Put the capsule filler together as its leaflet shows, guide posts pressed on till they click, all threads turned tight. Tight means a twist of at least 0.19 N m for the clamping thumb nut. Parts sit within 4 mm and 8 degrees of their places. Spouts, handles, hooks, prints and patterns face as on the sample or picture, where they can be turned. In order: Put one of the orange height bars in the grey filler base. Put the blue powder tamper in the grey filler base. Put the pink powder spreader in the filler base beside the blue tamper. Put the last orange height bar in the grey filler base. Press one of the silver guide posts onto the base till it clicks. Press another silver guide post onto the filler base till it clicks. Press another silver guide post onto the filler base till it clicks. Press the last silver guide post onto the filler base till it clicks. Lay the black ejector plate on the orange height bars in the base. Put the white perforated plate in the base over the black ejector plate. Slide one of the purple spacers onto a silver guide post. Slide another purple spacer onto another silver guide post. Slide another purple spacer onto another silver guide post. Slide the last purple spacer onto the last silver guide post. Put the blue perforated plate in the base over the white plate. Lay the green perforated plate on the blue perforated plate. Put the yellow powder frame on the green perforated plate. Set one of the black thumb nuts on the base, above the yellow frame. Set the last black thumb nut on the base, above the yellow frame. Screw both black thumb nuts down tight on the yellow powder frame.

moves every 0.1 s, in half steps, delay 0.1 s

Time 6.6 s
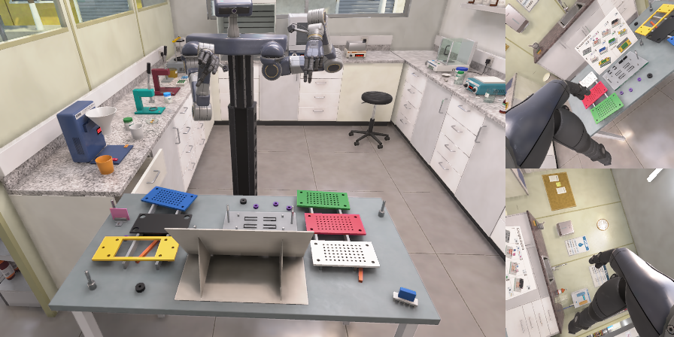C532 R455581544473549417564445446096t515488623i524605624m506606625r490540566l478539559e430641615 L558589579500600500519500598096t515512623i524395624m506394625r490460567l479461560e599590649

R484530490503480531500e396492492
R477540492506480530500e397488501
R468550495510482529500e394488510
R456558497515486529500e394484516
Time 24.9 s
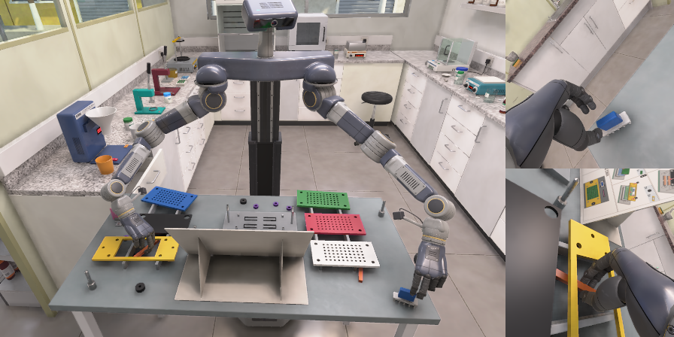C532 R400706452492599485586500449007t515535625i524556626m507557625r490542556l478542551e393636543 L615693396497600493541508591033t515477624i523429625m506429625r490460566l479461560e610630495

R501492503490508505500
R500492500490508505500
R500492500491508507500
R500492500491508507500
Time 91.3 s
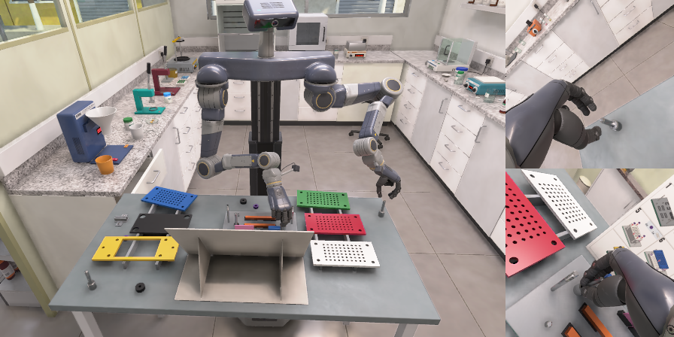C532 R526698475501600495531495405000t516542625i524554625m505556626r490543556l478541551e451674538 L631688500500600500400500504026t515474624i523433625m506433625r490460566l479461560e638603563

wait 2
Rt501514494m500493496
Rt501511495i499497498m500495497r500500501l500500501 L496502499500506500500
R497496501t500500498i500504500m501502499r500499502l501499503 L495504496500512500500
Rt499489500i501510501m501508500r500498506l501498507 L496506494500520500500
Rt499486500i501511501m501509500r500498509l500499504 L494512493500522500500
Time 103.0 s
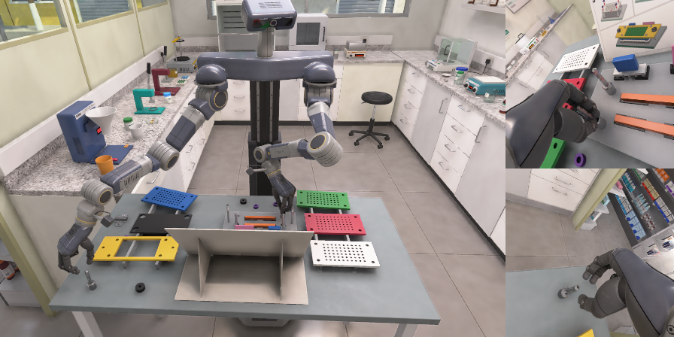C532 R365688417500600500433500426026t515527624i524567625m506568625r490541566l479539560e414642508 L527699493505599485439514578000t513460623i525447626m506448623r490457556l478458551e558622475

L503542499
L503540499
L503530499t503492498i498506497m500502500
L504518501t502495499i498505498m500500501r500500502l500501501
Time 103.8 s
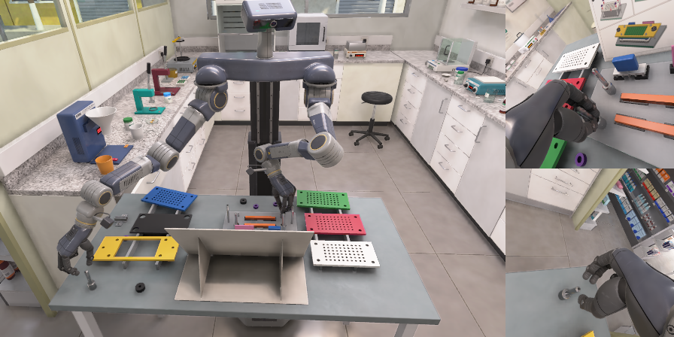C532 R365688416500600500433500426026t515527624i524567625m506568625r490541566l479539560e414642508 L527698493504599488439513578000t513461624i524446626m506448624r490458558l479459553e558621475

Lt503489496i498508497m500503498
hold
Lt503487496i498509497m500505498r500499498l500499499
hold
hold
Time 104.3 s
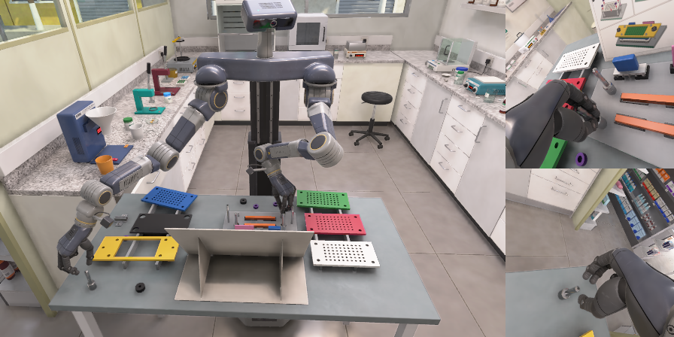C532 R365688416500600500433500426026t515527624i524567625m506568625r490541566l479539560e414642508 L527698494504599487439513578000t514460624i525447626m506448624r490458557l478459552e558621475

hold
L501498503
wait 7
R504500501 Lt502488495r500499499l500500499
R511516500 Lt502490496i497506497m500500499r499500500l501500500
R518536498 L504496501t501500499i499498499m500493501r500500503l501501503
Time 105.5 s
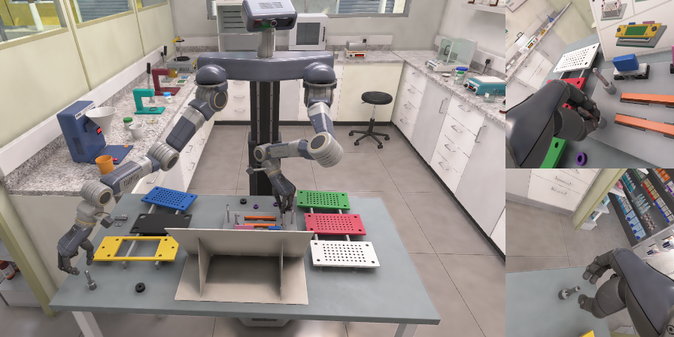C532 R365689416500600500433500426026t515527624i524567625m506568625r490541566l479539560e415643508 L527698494504599487439513578000t514460624i525446626m506450624r490457556l478458551e558621475

R513550499 Lt501510501i499491500m500486502r500502505l501503505
R506552500 Lt501513501i500488500m501485502r500502508l500502505
R503544503 Lt501513500i500489499m501488501r500502506
R503532503 Lt500506500i499494499m500495500r500501505l500500502
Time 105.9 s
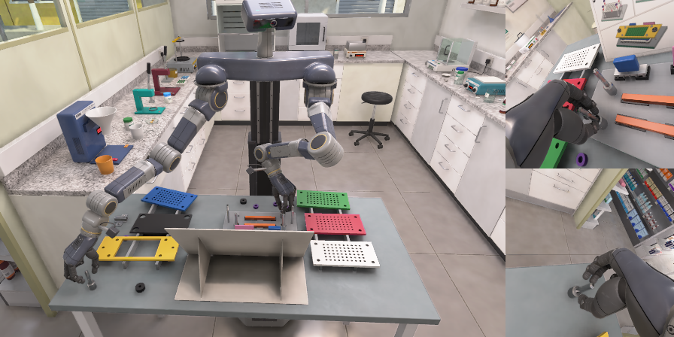C532 R367700415500600500433500426026t515527624i524567625m506568625r490541566l479539560e417644507 L527698494504599487439513578018t515470624i524436626m506436625r490459563l479461556e558621475

R501516503 Li499499500m500499500r500500502l500500502
Lr500500501
Lt500499500l500500502
Rt500503500i500496500m500496500
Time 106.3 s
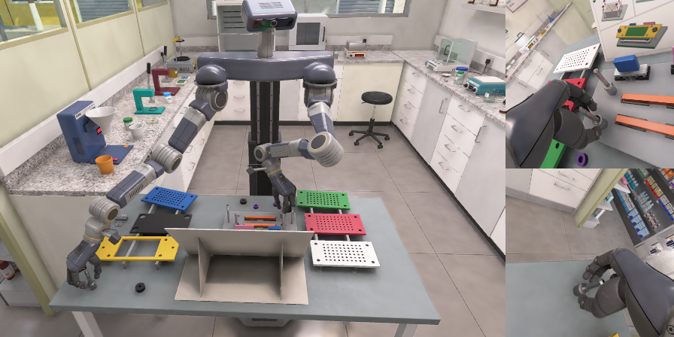C532 R367703415500600500433500426026t515527624i524567625m506568625r490541566l479539560e417644506 L527698494504599487439513578025t515473624i523434626m506433625r490460566l478461559e558621475

Rt500504500i500495500m500495500 Ll501500501
Ri500495500
Rt500503500i500495500m500495500
Rt500503500i500495500m500495500
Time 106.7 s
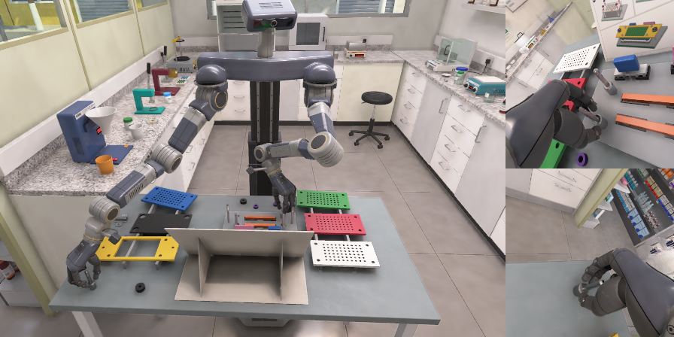C532 R367703415500600500433500426017t515530624i524562625m506562625r490541566l479539560e417644506 L527698494504599487439513578024t515473624i523434626m506433625r490460566l479461559e558621475

Ri500495500m500495500
Rt500503500i500495500m500495500
Rt500503500i500494500m500495500
Rt500503500i500494500m500495500
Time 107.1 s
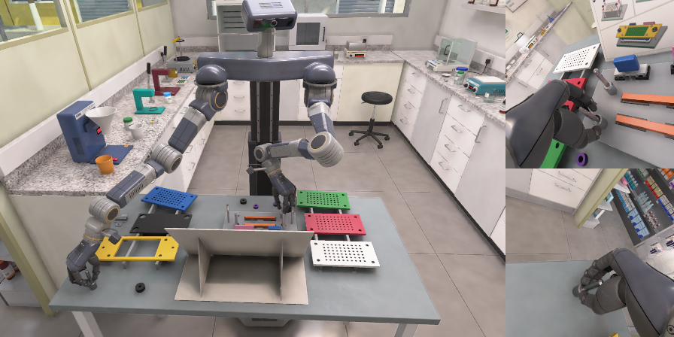C532 R367703415500600500433500426008t515533624i524556626m506556625r490541566l479539560e417644506 L527698494504599487439513578024t515473624i523434626m506433625r490460566l479461559e558621475

Rt500499500i500497500m500499500
R503498503t500505498i499498498m500498498r500500499l500500499
Rt500508497i499498498m499497497r500500497l500500497
Rt501511497i499497498m499495498
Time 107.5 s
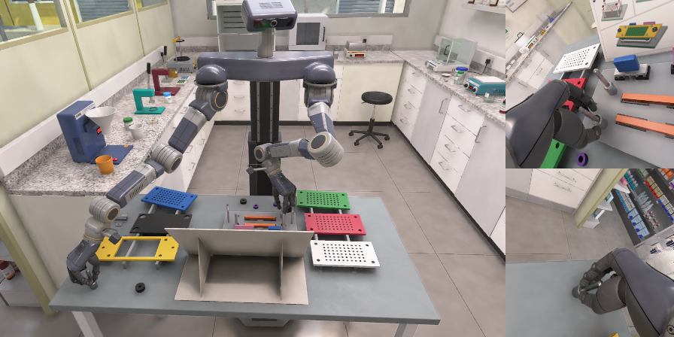C532 R367703415500600500433500426005t515534624i523553625m506555625r490540565l479540558e417644506 L527698494504599487439513578024t515473624i523434626m506433625r490460566l479461559e558621475

Ri499496499r500500497
Ri499495498r500500497l501501498
Rt501506498i499494498l501501498
Rr500500497l501501498
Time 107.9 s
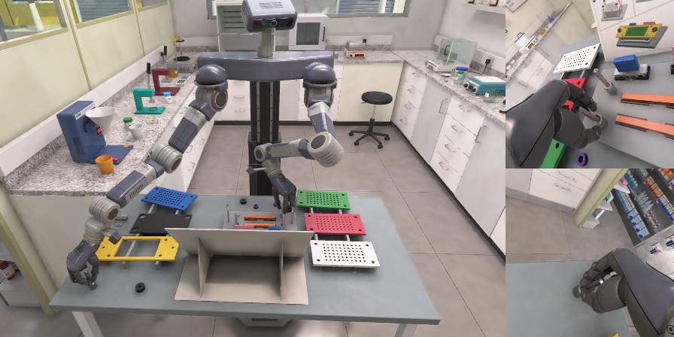C532 R367703415500600500433500426002t515536623i524552625m506553625r490540561l479540555e417644506 L527698494504599487439513578024t515473624i523434626m506433625r490460566l479461559e558621475

R503494503t501507498r500500497l500500498 L501496503
R507474505 L502478501
R514454509500498500500i499496498m500497498r500501497l500500498 L505458498500502500500
R535446526500496500500 L512438490500504500500e526456488
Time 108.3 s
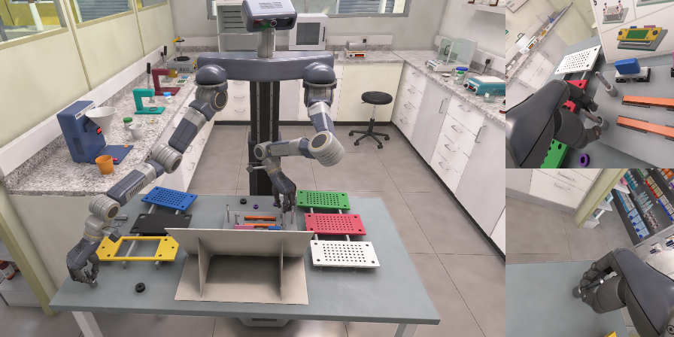C532 R368699416500600500433500426001t515536623i524552625m506553625r490541558l479540553e417646508 L527693493504599487439513578024t515473624i523434626m506433625r490460566l479461559e560619474

R563450544500494500500 L523428479500508500500e542434485
R581462558500494500500t501509497i498495498m500496498r499501499l500501499 L541438458502516501500e576414490
R591474561502492501500t501511497i498494498m500495498 L554456439503524499500e603404499
R592478562502492501500r500501499l500501499 L562478429503526499500e612404515
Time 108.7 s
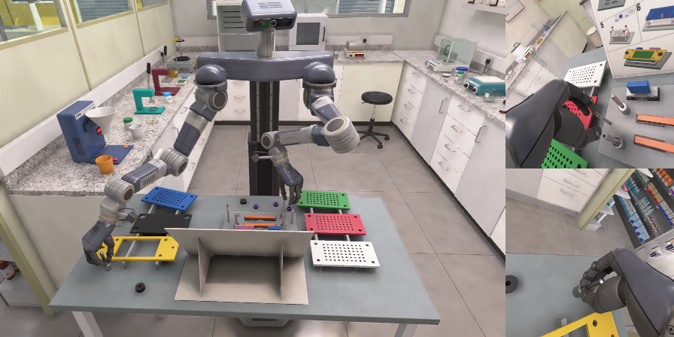C532 R384690427500600500437500423001t515537623i524552625m506552624r490542557l478541552e422658521 L535680484503599488449512585024t515473624i523434626m506433625r490460566l479461559e575601473

R591480561500492500500r500501499 L566492426504526500500e625424535
R590480563501492498500m500494497 L566498426504528500500e641456556
R590478563503492499500 L564500425502528501500e633464568
R590480563502492501500 L564504425500528500500
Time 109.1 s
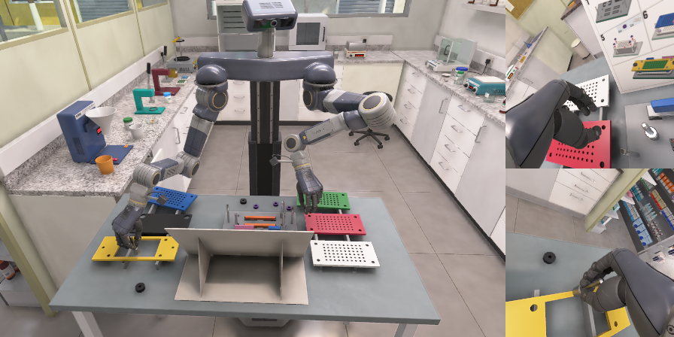C532 R403686440500600500441500419000t515537624i524552625m507552624r490542556l478542551e431668532 L549679467501600491467509594024t515473624i523434626m506433625r490460566l479461559e603589484

R591480561500492500500 L562510425503530499500e581468568
R589480560501492498500 L559522426503530499500e580502568
R588482562503492499500 L557532427502530501500e566522558
R590482563503492499500 L550542433502528501500e550536544
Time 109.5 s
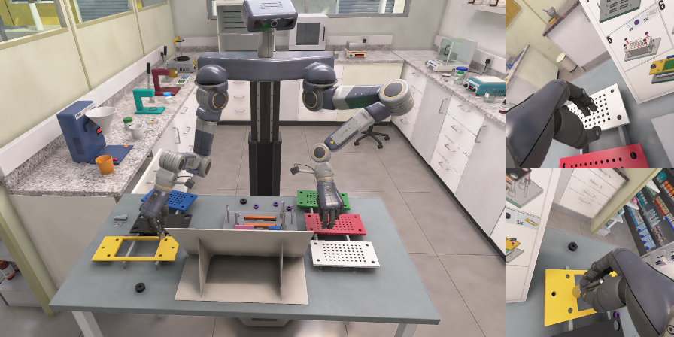C532 R422682454500600500446499416000t515537624i524552625m507552624r490542556l478542551e442673542 L562684451501600493490507599024t515473624i523434626m506433625r490460566l479461559e619587498

R591480561500492500500 L541546441502526501500e534546530
R589480560500492500500 L529540455502520501500e521544518
R588482562503490499500 L517530470500514500500
R588482562503490499500 L507516488
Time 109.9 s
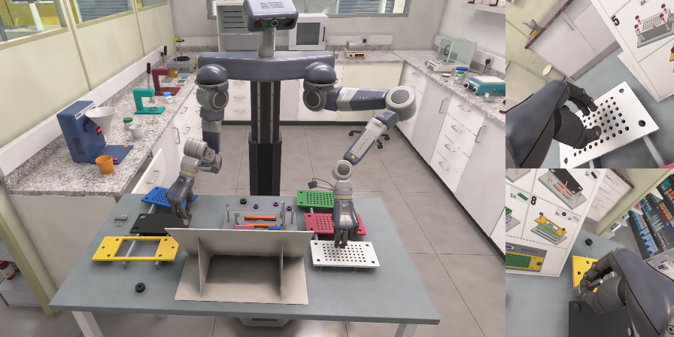C532 R442677467500600500451499413000t515537624i524552625m507552624r490542556l478542551e454675551 L570693440500600495505505600024t515473624i523434626m506433625r490460566l479461559e624594502

R588482562502492501500 L499504497
R588482562500492500500 L497500501500500500500
R588482562501492498500
R588482562503492499500
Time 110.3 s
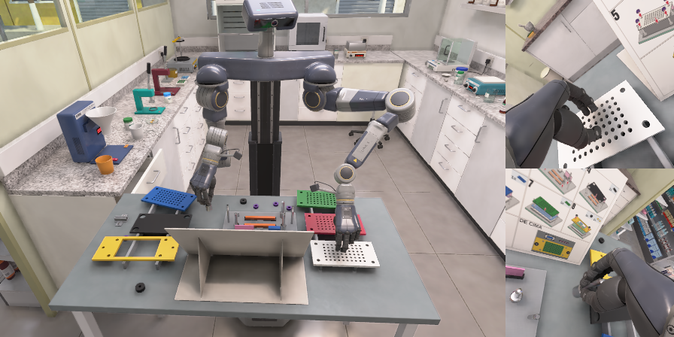C532 R461673481500600500456500410000t515537624i524552625m507552624r490542556l478542551e462675561 L570694440500600495506505600024t515473624i523434626m506433625r490460566l479461559e624595502

R586488561502492501500
R581514558500492500500e530482575
R572540552501492498500
R551566536
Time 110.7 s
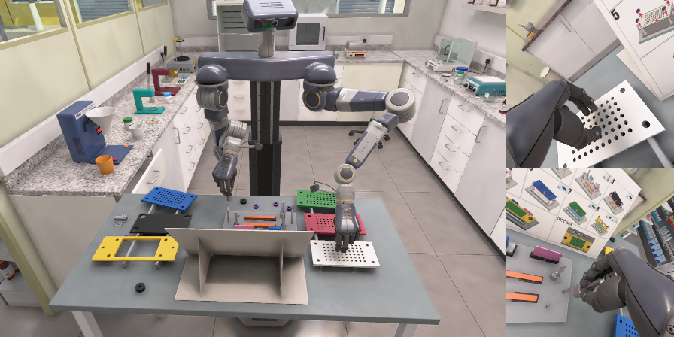C532 R479676493500600500461500408000t515537624i524552625m507552624r490542556l478542551e467670577 L570694440500600495506505600024t515473624i523434626m506433625r490460566l479461559e624595502

R525584520500498500500
R507576509
R499556504
R496530500
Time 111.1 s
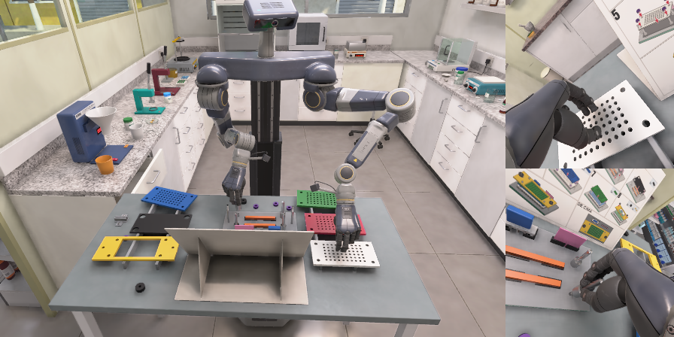C532 R483692495500600500462500407000t515537624i524552625m507552624r490542556l478542551e469663592 L570694440500600495506505600024t515473624i523434626m506433625r490460566l479461559e624595502

Rt502511496m499493496r500501500
hold
hold
hold
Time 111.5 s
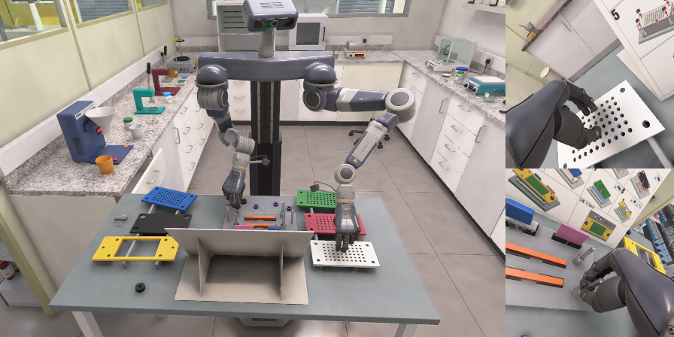C532 R483693495500600500462500407000t516537624i524552625m506552624r490543556l478542551e469662592 L570694440500600495506505600024t515473624i523434626m506433625r490460566l479461559e624595502

hold
R496498500 L495498502
R494500500
hold
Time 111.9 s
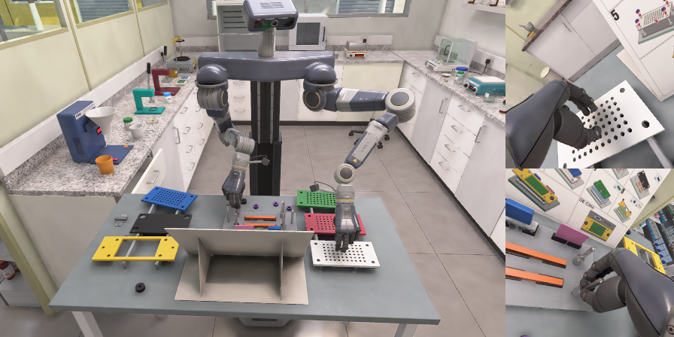C532 R482693495500600500462500407000t516537624i524552625m506552624r490543556l478542551e469662592 L570694440500600495506505600024t515473624i523434626m506433625r490460566l479461559e624595502

hold
hold
R499500504498500499500
R500504504494500500500
R502506507491500501500
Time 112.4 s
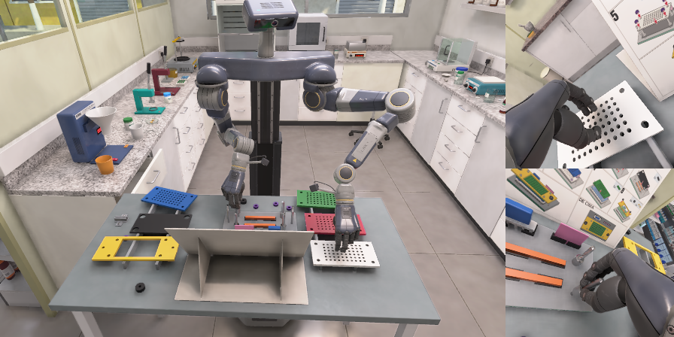C532 R482693495500600499462499407000t516537624i524552625m506552624r490543556l478542551e469661594 L570694440500600495506505600024t515473624i523434626m506433625r490460566l479461559e624595502

R502508507493498502500
R500506506494500500500
R497504503t500510497
R497504501
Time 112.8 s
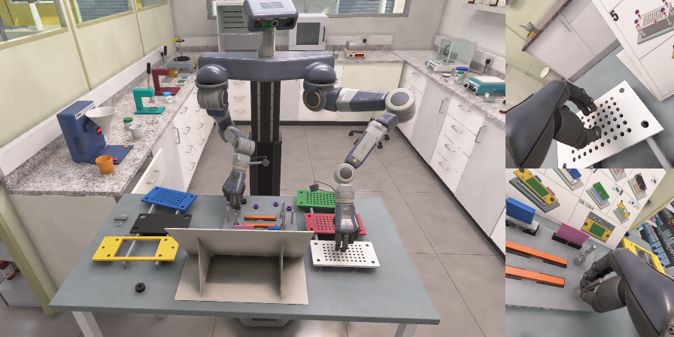C532 R482695496499600494462494408000t516537624i524552625m506552624r490543556l478542551e468659598 L570694440500600495506505600024t515473624i523434626m506433625r490460566l479461559e624595502

R497508501
R499510502
R499510502
R499508502
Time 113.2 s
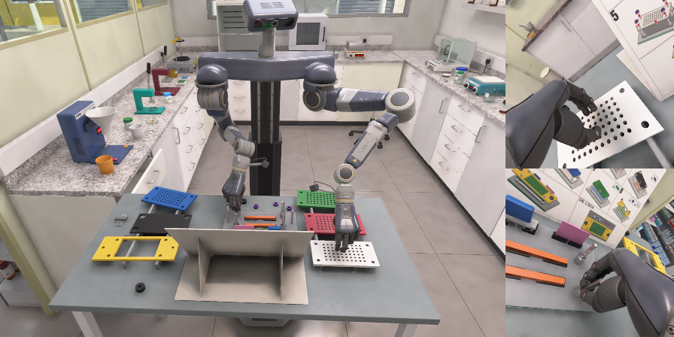C532 R482697496499600494462494408000t515537624i524552625m506552624r490543556l478542551e468659598 L570694440500600495506505600024t515473624i523434626m506433625r490460566l479461559e624595502

R499508504
R497508503
hold
hold
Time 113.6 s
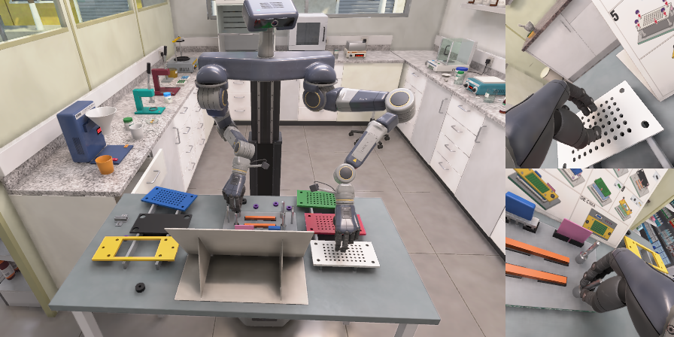C532 R482698496500600494462494408000t515537624i524552625m506552624r490543556l478542551e468658598 L570694440500600495506505600024t515473624i523434626m506433625r490460566l479461559e624595502

R499512502
R499518502
R499526504
R499534502t501512496i499496498
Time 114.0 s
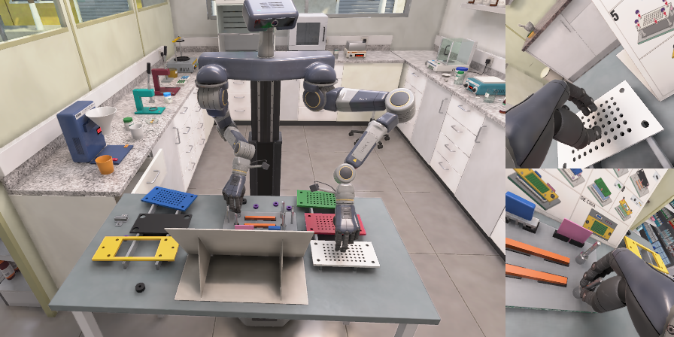C532 R482699495500600493462493408000t515536624i524552625m506551623r490543556l478542551e468658598 L570694440500600495506505600024t515473624i523434626m506433625r490460566l479461559e624595502

R499540502t501513496i498495498m500497499
R499546502 L496500499
hold
hold
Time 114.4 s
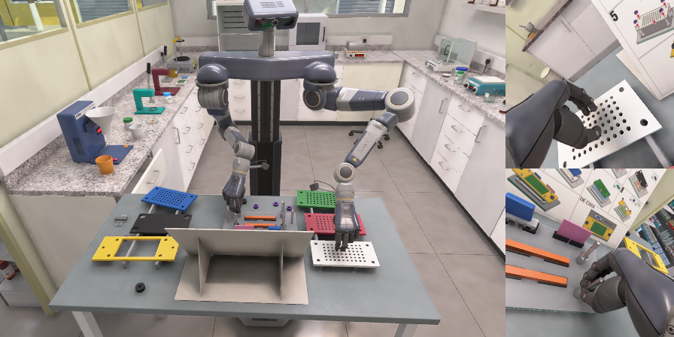C532 R482699495500600491462492408000t515536623i523552624m506551623r490543556l478542551e468658598 L570693441500600494506506600024t515473624i523434626m506433625r490460566l479461559e624595502

R499536504
R499524504
R498512506
R498504506
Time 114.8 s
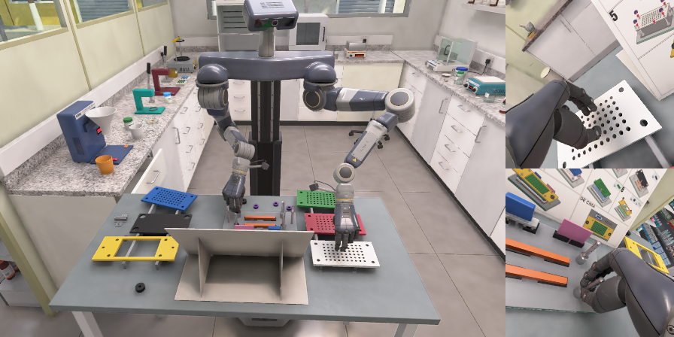C532 R482699495500600493462493408000t515536624i523553625m506551623r490543556l478542551e468658598 L570694440500600495506505600024t515473624i523434626m506433625r490460566l479461559e624595502

R499500504
R499498504
hold
hold
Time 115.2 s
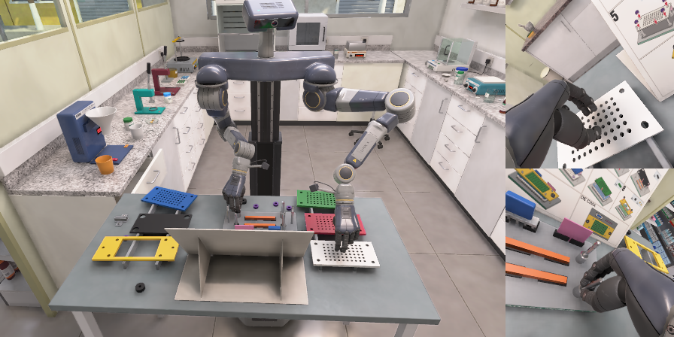C532 R482698496499600494462494408000t515537624i523553625m506552624r490543556l478542551e468658598 L570694440500600495506505600024t515473624i523434626m506433625r490460566l479461559e624595502

Rt501511496i499492497m499494497
hold
hold
hold
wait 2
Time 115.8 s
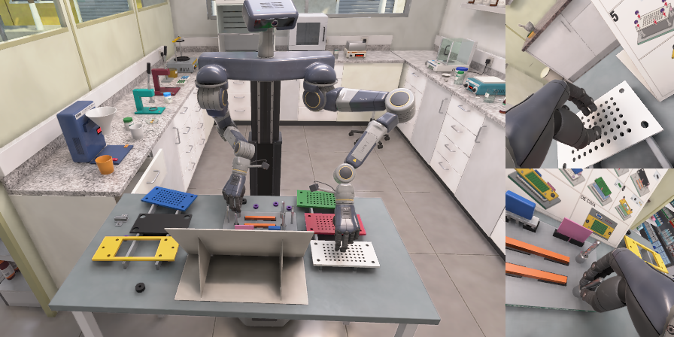C532 R482698496499600494462494408000t516538623i525553625m505549623r490543556l478542551e468658598 L570694440500600495506505600024t515473624i523434626m506433625r490460566l479461559e624595502

R499500504
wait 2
Rt500509497i498493498m500498499
Rt500503499i499498499m500499500
Rt500499500i500501500m500501500
Rt500498500i500502500m500502500
Rt500497500i500503500m500503500
Rt500496500i500504500m500505500
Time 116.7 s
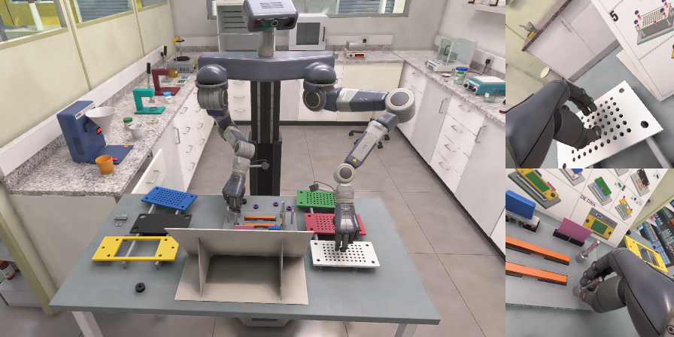C532 R482698496499600494462494408003t515536624i525556626m505552623r490543556l478542551e468658598 L570694440500600495506505600024t515473624i523434626m506433625r490460566l479461559e624595502

Rt500491500i500513499m500515501r500498503l501498502
Rt500493500i500513499m501517501r500499503l501497503
Rt500495501i499508500m501512502r500498506l500498506
Ri499501501l500499504
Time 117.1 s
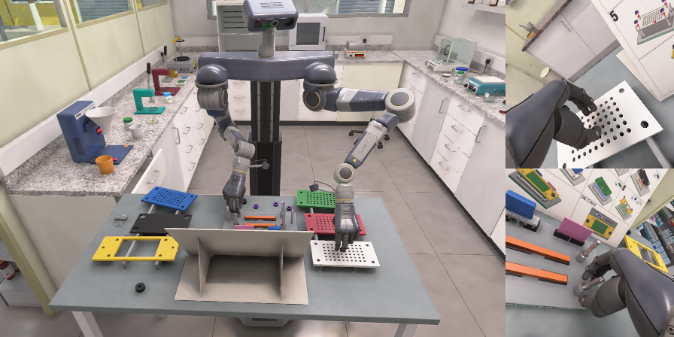C532 R482699496499600494462494408025t515528624i525568625m506567624r490542559l479539554e468658598 L570694440500600495506505600024t515473624i523434626m506433625r490460566l479461559e624595502

R497496501
R497480501r500500502l500500502
R497458501m500499501r500500502
R496434500r500500502
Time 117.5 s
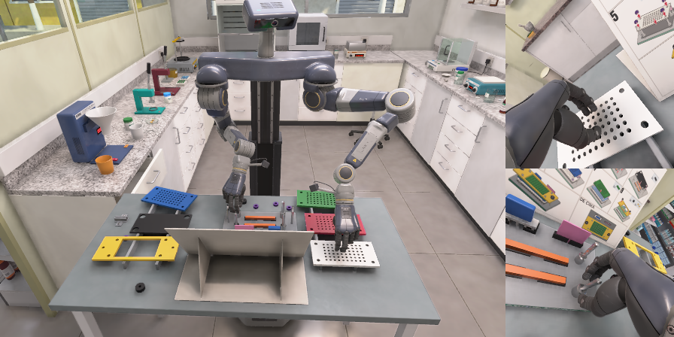C532 R482694496499600494462494408026t515527625i524566626m507568626r490541563l478539558e468659597 L570694440500600495506505600024t515473624i523434626m506433625r490460566l479461559e624595502

R489424500500498500500m500499500r500500502l501500502
R461442496500494500500
R429468491503490499500m500499499
R409492486502488501500r500499501
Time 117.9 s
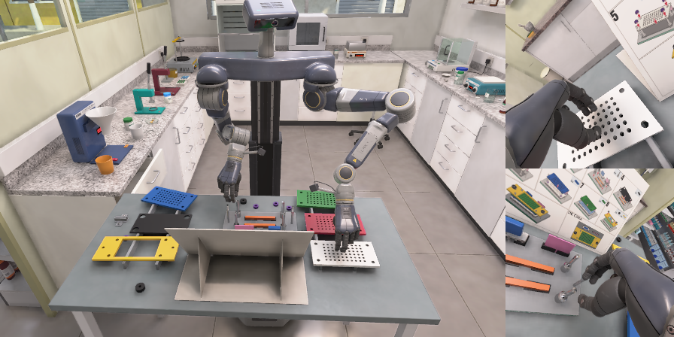C532 R474682494500600495466495406025t515527625i524566626m506567626r490541565l479539560e468662593 L570694440500600495506505600024t515473624i523434626m506433625r490460566l479461559e624595502

R404508484500488500500
R401512485500488500500
R401512485500488500500
R401512485499488502500
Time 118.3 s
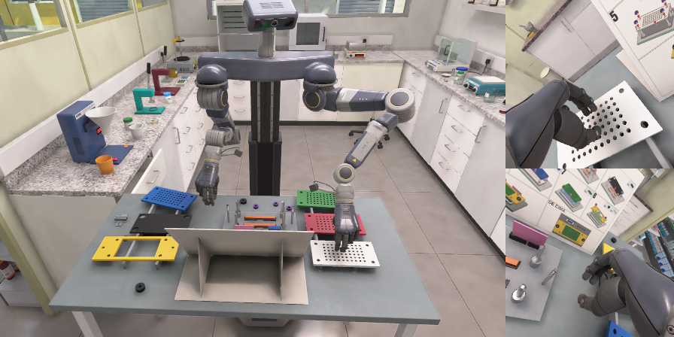C532 R453684490500600495475496403025t515527625i524566626m506567625r490540566l479539560e472664588 L570694440500600495506505600024t515473624i523434626m506433625r490460566l479461559e624595502

R401512485499488502500
R403514486500488500500
R403514486500488500500
R401514485502486501500
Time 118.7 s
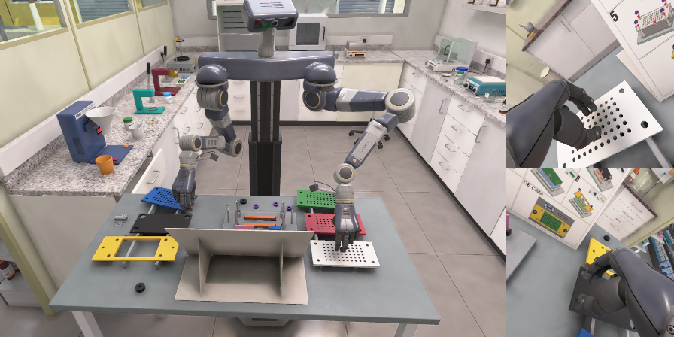C532 R432687487500600495484495401025t515527625i524566626m506567625r490540566l479539560e470672573 L570694440500600495506505600024t515473624i523434626m506433625r490460566l479461559e624595502

R403512486502486501500
R409512486499488502500
R418514487499490502500
R443522494
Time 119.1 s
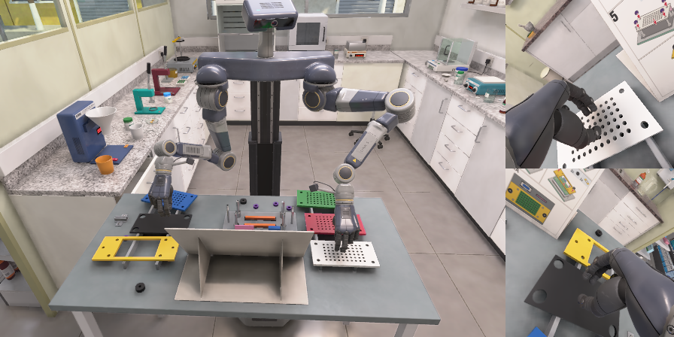C532 R412690483501600496493496400025t515527625i524566626m506567625r490540566l479539560e463675553 L569694440500600495506505600024t515473624i523434626m506433625r490460566l479461559e624595502

R469528497502496501500
R489520500
R497504503499500502500
hold
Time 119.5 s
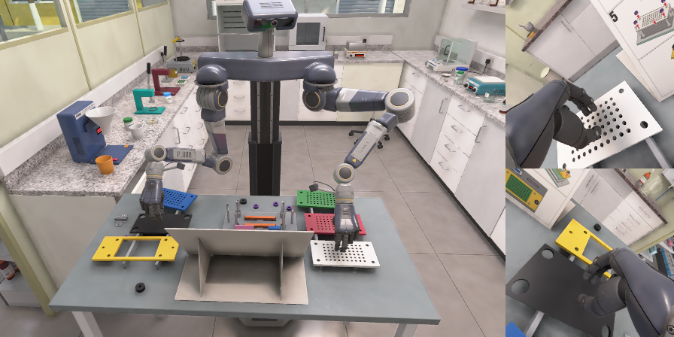C532 R408694482500600496495496400025t515527625i524566626m506567625r490540566l479539560e461675551 L570694440500600495506505600024t515473624i523434626m506433625r490460566l479461559e624595502

R501500503
hold
hold
Rt499493501i500510500m500504500r500500501
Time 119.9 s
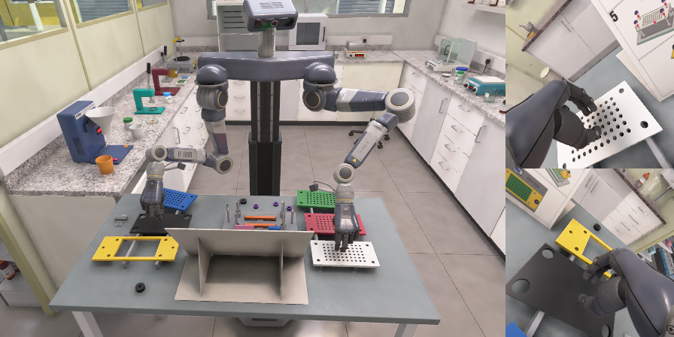C532 R408694482500600496495496400025t515527625i524566626m506567625r490540566l479539560e462675551 L570694440500600495506505600024t515473624i523434626m506433625r490460566l479461559e624595502

Rt498472501i500526499m500521501r499500512l500499505
Rt498453494i499551489m499541496r496523541l499506528
Rt501447482i498548485m498554486r494564546l494540545
Rt501461481i497537483r496589523l489578525
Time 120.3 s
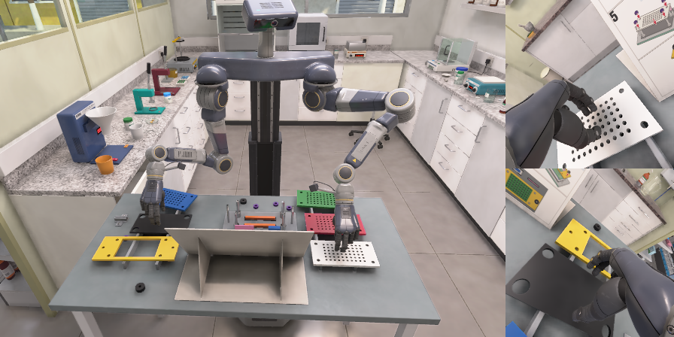C532 R408694482500600496495496400096t514484621i523612618m506605622r487559606l478545589e462675551 L570694440500600495506505600024t515473624i523434626m506433625r490460566l479461559e624595502

Ri498518489m498521489r499570499l491576500
Rt500491492m499510492r503534489l495547482
Ri500502498r502510494l501515488
R499500502t500504503i500496503m500499501r501499502
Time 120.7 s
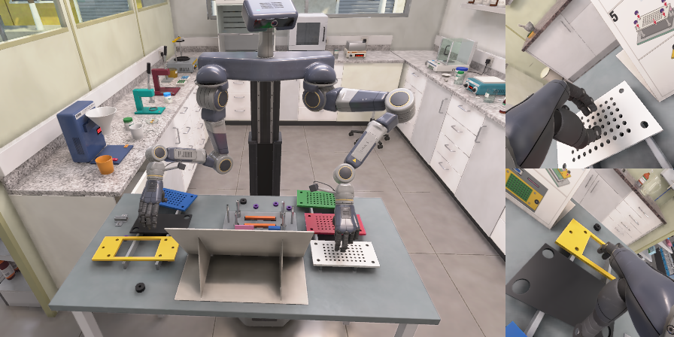C532 R408694482500600496495496400096t515464607i521630608m504629609r487629605l469621589e462675551 L570694440500600495506505600024t515473624i523434626m506433625r490460566l479461559e624595502

R499506502t500504502i500495503m500497502
R499512504t500502502i500496503m500498502r500497502l501497503
R499514504t500504504i500495504m500496504r500494504
R497514503t500507506m500492507r500495504l501496505
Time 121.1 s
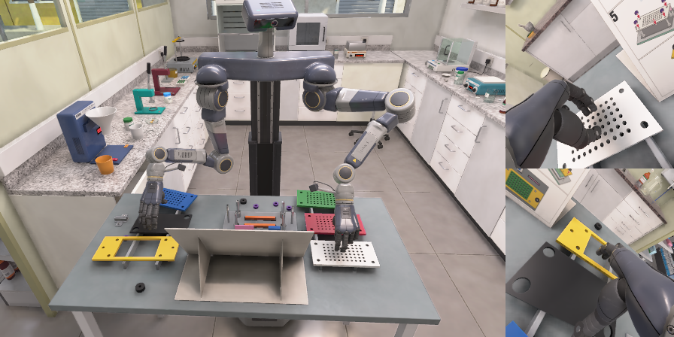C532 R408696483500600496495496400096t515467610i521625611m504626611r487626608l471619590e462675552 L570694440500600495506505600024t515473624i523434626m506433625r490460566l479461559e624595502

R499516504t500509507i500496504m500496504l501496504
R499518504498502499500t500506504i500495504m500495504r500496503l501496504
R499522502t500506504i500495504m500495504r500495504l500496503
R499528502500500500500t500500501i500494503
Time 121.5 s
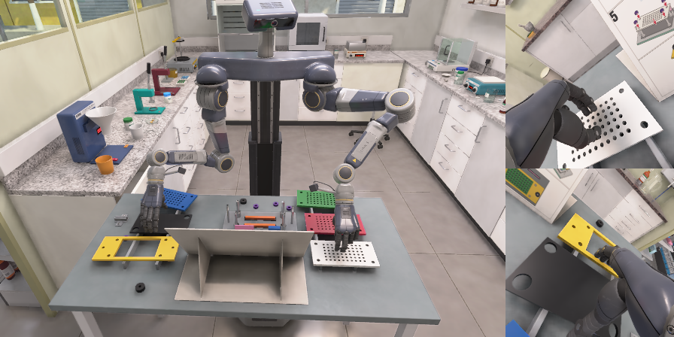C532 R407700483500600496494496400096t515476617i521619616m504619618r487620613l472614595e463675554 L570694440500600495506505600024t515473624i523434626m506433625r490460566l479461559e624595502

R499532502t500499499i500496502r500496503
R499530502t500499499i500498501
R501518503t500502501i500501500m500499500
Rt500506502i500497501m500497500
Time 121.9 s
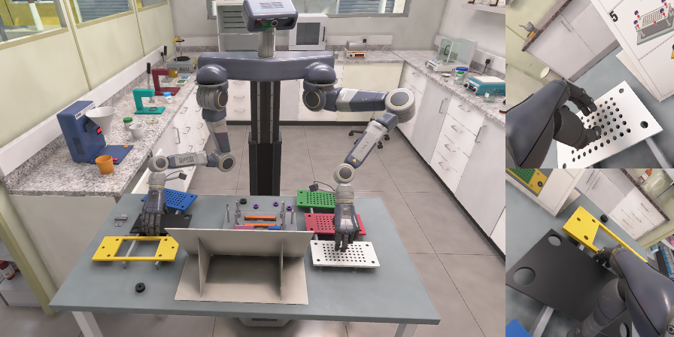C532 R407706483500600496494496400096t515477617i521615618m504616620r487616616l472613596e464675556 L570694440500600495506505600024t515473624i523434626m506433625r490460566l479461559e624595502

Rt500501501i500500501m500500499
R499498502t500503502i500496503m500496503r500496503l500495504
Rt500503502i500497502r500495503l500494505
Ri500493504m500496503r500495503l500494505
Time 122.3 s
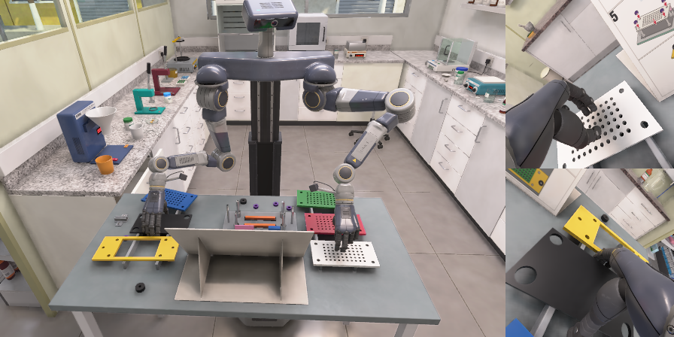C532 R408706483500600496494496400096t515480619i521613620m504613622r487613618l471609599e464675556 L570694440500600495506505600024t515473624i523434626m506433625r490460566l479461559e624595502

Rt500506503i500498501m500495503r500494503l500495504
Rm500495502r500495502l501495503
Rt500501501m500495502r500495502l501495503
Rt501499499m500495501r500499500
